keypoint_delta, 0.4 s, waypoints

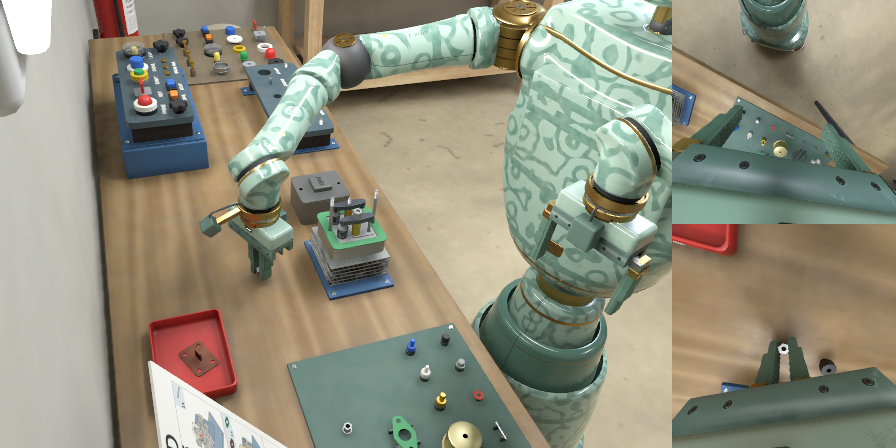R -84 718 715, 0 100 1, -71 -1 70, 13. L 359 542 554, 0 100 1, 60 1 -80, 110. Base. Camera 740, 4 65 76, 100 -6 0

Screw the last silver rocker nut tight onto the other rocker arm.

R504430501497500521504501480 L500500501501498499501500499 B500500500
